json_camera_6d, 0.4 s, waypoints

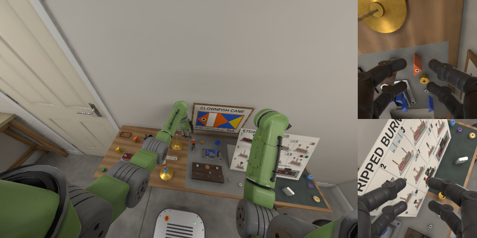R 435 128 594, 49 47 74, 28 71 -64, 28, tips 18 -23 147, 18 22 146, -18 23 146, -18 -23 146. L 74 111 878, 27 71 65, 33 -70 63, 29, tips 18 22 147, 18 -22 147, -18 -23 147, -18 22 147. Base. Camera 830, 0 -67 -75
{"right": {"position": [0.435, 0.128, 0.594], "rotation": [0.826, -0.522, -0.213, 0.284, 0.712, -0.642], "gripper": 0.028, "thumb": [0.018, -0.023, 0.147], "index": [0.018, 0.022, 0.146], "middle": [-0.018, 0.023, 0.146], "ring": [-0.018, -0.023, 0.146]}, "left": {"position": [0.074, 0.111, 0.878], "rotation": [-0.904, -0.043, 0.425, 0.330, -0.702, 0.631], "gripper": 0.029, "thumb": [0.018, 0.022, 0.147], "index": [0.018, -0.022, 0.147], "middle": [-0.018, -0.023, 0.147], "ring": [-0.018, 0.022, 0.147]}, "base": [0.000, 0.000, 0.000]}

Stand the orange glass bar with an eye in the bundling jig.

{"right": {"position": [0.435, 0.128, 0.595], "rotation": [0.826, -0.522, -0.213, 0.284, 0.712, -0.642], "gripper": 0.029, "thumb": [0.018, -0.023, 0.147], "index": [0.018, 0.022, 0.146], "middle": [-0.018, 0.023, 0.147], "ring": [-0.018, -0.023, 0.146]}, "left": {"position": [0.088, 0.130, 0.894], "rotation": [-0.910, -0.044, 0.413, 0.320, -0.708, 0.629], "gripper": 0.029, "thumb": [0.018, 0.022, 0.147], "index": [0.018, -0.023, 0.147], "middle": [-0.018, -0.023, 0.147], "ring": [-0.018, 0.022, 0.147]}, "base": [0.000, 0.000, 0.000]}
